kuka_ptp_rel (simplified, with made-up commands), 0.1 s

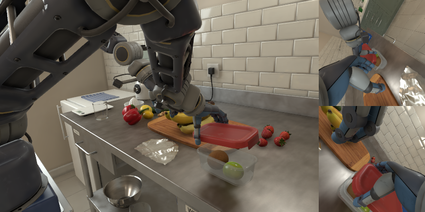R joints -112 -58 -112 128 41 -39 -88, 694 -229 115, 19 -4 -98, 98 4 19, 81, tips 14 -11 102, 18 95 100, 4 94 103, -10 94 99. L joints 31 48 68 116 -54 18 -25, 645 -99 169, 25 2 -97, -9 100 0, 51, tips 12 -7 105, 18 -71 105, 3 -71 105, -10 -71 102. Torso joints 638. Camera 224 -598 370, 60 75 -27, 76 -64 -8

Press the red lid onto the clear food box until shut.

R: PTP_REL {A1 -0.56, A2 -1.39, A3 -0.65, A4 0.05, A5 -1.50, A6 -1.04, A7 0.54}
R: GRIP(77.6)
